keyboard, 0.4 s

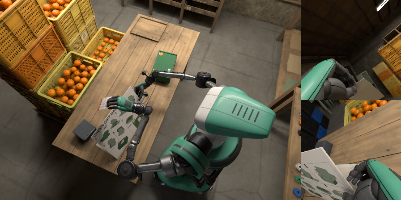R -82 1252 652, -20 37 -91, -78 50 38, 26, tips 15 26 124, 21 67 126, 4 67 125, -13 68 121, -28 70 109. L -220 1006 503, -87 47 16, 46 88 -9, 0, tips 14 -41 124, 21 -52 125, 4 -52 126, -12 -51 121, -27 -49 109. Base. Camera 1409, 1 89 46, 100 -1 0

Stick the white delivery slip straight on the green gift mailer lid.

R> d22 f1 w45 z8 thumb 0 -4 0 index 0 4 0 middle 0 4 0 ring 0 3 0 little 0 3 0
